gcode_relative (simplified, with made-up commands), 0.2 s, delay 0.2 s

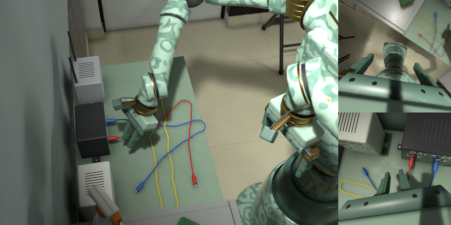R 559 -297 854, 47 5 -88, 10 -100 -1, 24. L 341 70 1151, 0 0 -100, 0 -100 0, 110. Base. Camera 774 387 1893, -28 -55 -79, -89 46 0

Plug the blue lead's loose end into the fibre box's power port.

T1 G91 G1 X1.7 Y37.0 Z-1.3 A-0.1 B-0.6 C7.6 S24.1
